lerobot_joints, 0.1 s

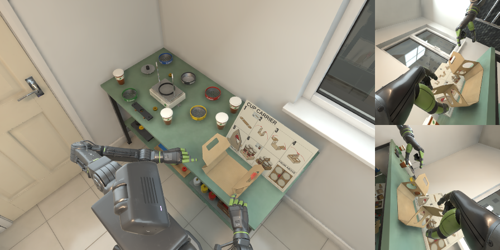R joints -20 45 -9 133 62 -16 -52, 388 -146 148, 72 28 -64, 27 73 63, 49, tips 16 3 125, 15 90 126, 6 44 74, -10 40 66, -21 39 60. L joints -13 65 -25 126 48 11 -25, 392 163 146, 72 -38 -58, -23 65 -72, 48, tips 15 -4 125, 15 -90 126, 6 -43 74, -10 -40 66, -21 -39 59. Torso joints 433. Base. Camera -12 -273 1266, 40 43 -81, 71 -70 -3
{"right_j1.pos": -20.0, "right_j2.pos": 45.4, "right_j3.pos": -9.2, "right_j4.pos": 133.0, "right_j5.pos": 62.3, "right_j6.pos": -16.1, "right_j7.pos": -51.7, "right_grip.pos": 51, "right_thumb_x.pos": 15.6, "right_thumb_y.pos": 2.8, "right_thumb_z.pos": 125.1, "right_index_x.pos": 15.4, "right_index_y.pos": 89.6, "right_index_z.pos": 125.8, "right_middle_x.pos": 6.0, "right_middle_y.pos": 43.7, "right_middle_z.pos": 73.9, "right_ring_x.pos": -10.1, "right_ring_y.pos": 39.8, "right_ring_z.pos": 65.8, "right_little_x.pos": -21.1, "right_little_y.pos": 39.1, "right_little_z.pos": 59.6, "left_j1.pos": -13.0, "left_j2.pos": 64.7, "left_j3.pos": -25.5, "left_j4.pos": 126.3, "left_j5.pos": 47.7, "left_j6.pos": 11.4, "left_j7.pos": -24.6, "left_grip.pos": 50, "left_thumb_x.pos": 15.3, "left_thumb_y.pos": -4.1, "left_thumb_z.pos": 124.9, "left_index_x.pos": 15.2, "left_index_y.pos": -90.2, "left_index_z.pos": 126.2, "left_middle_x.pos": 6.2, "left_middle_y.pos": -43.4, "left_middle_z.pos": 73.9, "left_ring_x.pos": -9.7, "left_ring_y.pos": -40.0, "left_ring_z.pos": 65.7, "left_little_x.pos": -21.4, "left_little_y.pos": -39.0, "left_little_z.pos": 59.3, "t1.pos": 432.8, "forward.pos": 0.0, "left.pos": 0.0, "turn_left.pos": 0.0}

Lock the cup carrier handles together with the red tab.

{"right_j1.pos": -21.1, "right_j2.pos": 39.3, "right_j3.pos": -6.1, "right_j4.pos": 133.6, "right_j5.pos": 60.0, "right_j6.pos": -23.1, "right_j7.pos": -44.0, "right_grip.pos": 33, "right_thumb_x.pos": 15.6, "right_thumb_y.pos": 17.8, "right_thumb_z.pos": 125.1, "right_index_x.pos": 15.4, "right_index_y.pos": 74.6, "right_index_z.pos": 125.8, "right_middle_x.pos": 6.0, "right_middle_y.pos": 43.7, "right_middle_z.pos": 70.9, "right_ring_x.pos": -10.1, "right_ring_y.pos": 40.8, "right_ring_z.pos": 63.8, "right_little_x.pos": -21.1, "right_little_y.pos": 39.1, "right_little_z.pos": 57.6, "left_j1.pos": -14.3, "left_j2.pos": 63.7, "left_j3.pos": -24.0, "left_j4.pos": 126.7, "left_j5.pos": 52.4, "left_j6.pos": 8.4, "left_j7.pos": -20.9, "left_grip.pos": 31, "left_thumb_x.pos": 16.3, "left_thumb_y.pos": -21.1, "left_thumb_z.pos": 124.9, "left_index_x.pos": 16.2, "left_index_y.pos": -73.2, "left_index_z.pos": 126.2, "left_middle_x.pos": 6.2, "left_middle_y.pos": -43.4, "left_middle_z.pos": 70.9, "left_ring_x.pos": -9.7, "left_ring_y.pos": -40.0, "left_ring_z.pos": 63.7, "left_little_x.pos": -21.4, "left_little_y.pos": -40.0, "left_little_z.pos": 57.3, "t1.pos": 432.8, "forward.pos": -0.1, "left.pos": 0.1, "turn_left.pos": 0.0}
